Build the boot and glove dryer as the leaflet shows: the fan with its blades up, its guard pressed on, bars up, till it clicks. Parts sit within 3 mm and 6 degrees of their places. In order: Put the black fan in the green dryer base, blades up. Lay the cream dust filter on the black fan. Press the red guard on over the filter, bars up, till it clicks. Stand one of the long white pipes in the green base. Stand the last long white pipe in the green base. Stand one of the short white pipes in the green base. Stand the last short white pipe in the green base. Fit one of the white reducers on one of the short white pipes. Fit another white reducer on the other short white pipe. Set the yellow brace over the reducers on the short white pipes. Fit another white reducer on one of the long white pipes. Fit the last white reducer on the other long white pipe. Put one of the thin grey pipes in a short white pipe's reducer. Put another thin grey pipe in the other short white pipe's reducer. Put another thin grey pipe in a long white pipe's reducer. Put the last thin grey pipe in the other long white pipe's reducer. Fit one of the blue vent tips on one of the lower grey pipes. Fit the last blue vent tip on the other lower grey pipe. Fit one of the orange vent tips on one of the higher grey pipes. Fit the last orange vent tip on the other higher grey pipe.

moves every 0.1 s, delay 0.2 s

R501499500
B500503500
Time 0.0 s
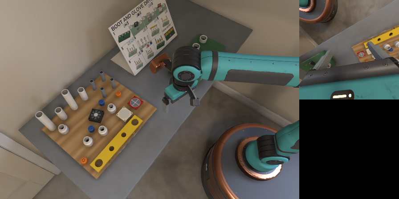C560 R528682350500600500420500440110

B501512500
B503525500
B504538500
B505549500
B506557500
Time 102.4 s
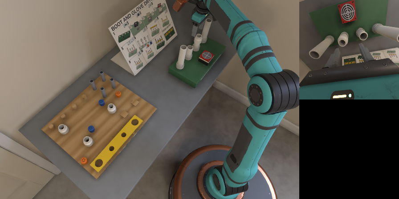C560 R564701468500600500439500421060

R442495456
R442501457
R442505456
R442509456
R442510456
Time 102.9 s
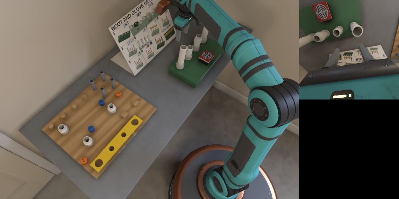C560 R539693450500600500439501421060

R442511457
R443511457
R443512457
R443512457
R442511457
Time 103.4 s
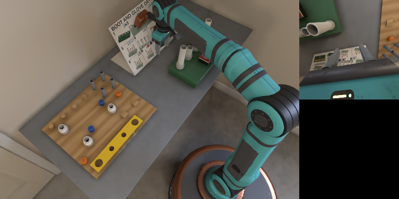C560 R514697432501600500439501421060

R442512457
R443511457
R443512457
R443511457
R443511457
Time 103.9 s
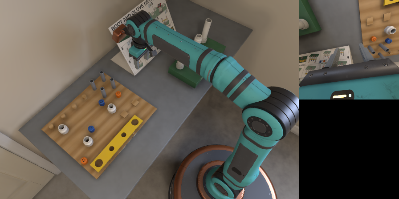C560 R492702415501600501439501421060

R443511458
R443512458
R443512458
R443511457
R443511458
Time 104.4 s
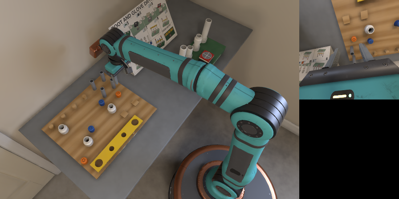C560 R465708396501600501439501421060

R444511458
R444511458
R444511458
R444512458
R444513458
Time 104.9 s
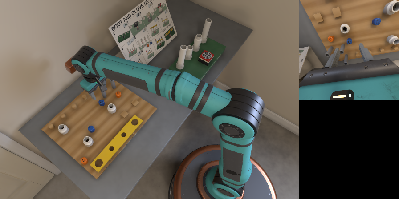C560 R441713378501600501439501421060

R444513458
R445514458
R447515459
R451516463
R458516468
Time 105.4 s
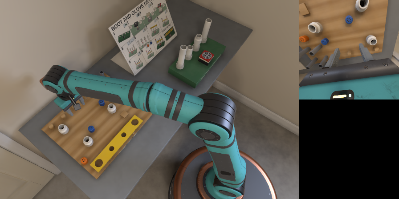C560 R416719360501600501439501421060

R467517475
R478517482
R488514490
R496511496
hold
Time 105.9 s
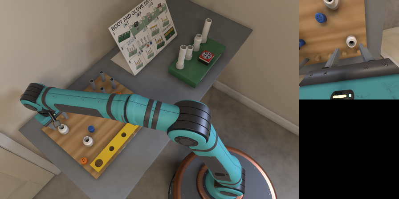C560 R399727347500600501439501421060

R501501500
hold
hold
R501500500
R502504500
R502511500
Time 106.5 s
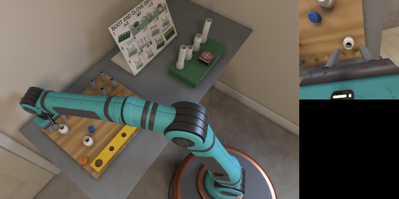C560 R397730346500600500439500421060

R502521501
R502529501
R502531501
R501527500
R501519499
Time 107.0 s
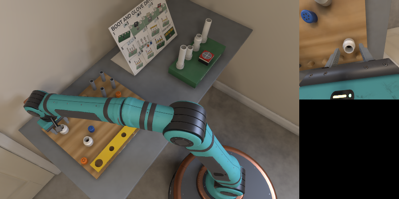C560 R397736347500600500439500421060

R501512499
R501505500
hold
hold
hold
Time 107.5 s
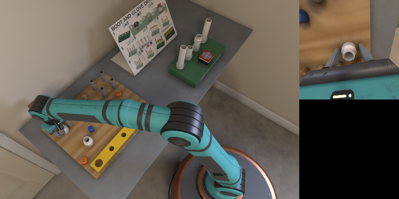C560 R397745347500600500439500421060

R501499499500500500474
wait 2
R502498500
hold
R502498500500500500491
R501496500
R501491500
